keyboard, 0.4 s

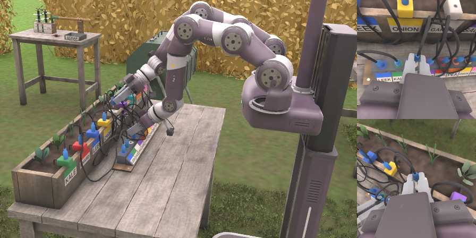R -230 532 1420, -72 61 -34, -42 0 91, 12. L -148 617 1308, -68 67 29, 39 0 92, 12. Base. Camera 716, 2 39 92, 100 -5 0

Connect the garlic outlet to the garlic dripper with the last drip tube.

R> x5 L> f1 x5
